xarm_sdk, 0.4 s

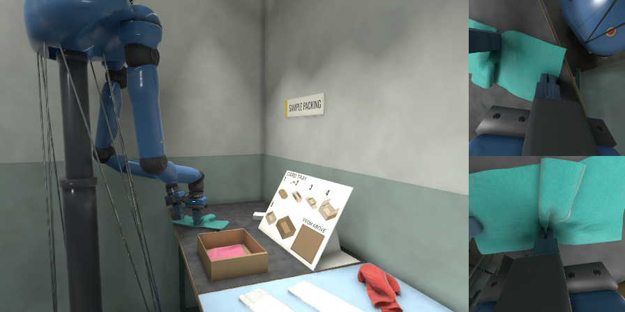R 360 -16 18, 0 0 -100, 62 -78 0, 3. L 325 105 19, 14 -33 -93, -59 73 -35, 3. Base. Camera -177 -1208 462, 53 84 -10, 85 -53 -1
right.set_servo_cartesian([359.6, -15.8, 18.1, 179.9, 0.0, 38.4])
right.set_gripper_position(30)
left.set_servo_cartesian([324.6, 104.6, 18.6, -159.7, -5.4, -143.4])
left.set_gripper_position(26)
base.move(0.0, 0.0, 0.0)

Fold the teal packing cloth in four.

right.set_servo_cartesian([359.9, -14.8, 20.6, 180.0, 0.0, 38.4])
right.set_gripper_position(130)
left.set_servo_cartesian([323.2, 105.1, 16.4, -160.0, -5.6, -143.4])
left.set_gripper_position(60)
